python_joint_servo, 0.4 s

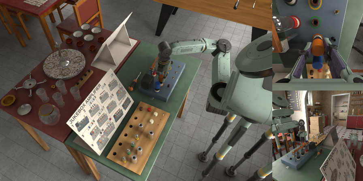R joints 80 103 -73 120 110 -97 -47, 605 -117 106, 0 0 -100, -100 0 0, 31. Torso joints 619. Base. Camera 303 780 1189, 29 -53 -79, -89 -46 -2
arm.servo_j([1.388, 1.799, -1.281, 2.087, 1.911, -1.698, -0.818])
arm.gripper.move(0.031)
torso.move(0.619)
base.move(0.000, 0.000, 0.000)

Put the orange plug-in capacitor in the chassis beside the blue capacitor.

arm.servo_j([1.389, 1.790, -1.314, 2.099, 1.892, -1.675, -0.818])
arm.gripper.move(0.019)
